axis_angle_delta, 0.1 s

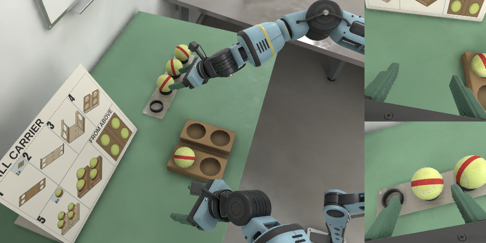R 808 -218 89, 76 -11 -64, -14 -99 0, 77. L 662 239 131, 69 -17 -71, -26 -97 -2, 79. Base. Camera 581 549 904, 16 -58 -80, -97 -26 -1

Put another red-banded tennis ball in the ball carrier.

right position: 0.0 -0.2 -0.2; rotation: -0.22 -0.61 -0.76 0.3
left position: 0.0 0.0 0.0
base: 0.0 0.0 0.0
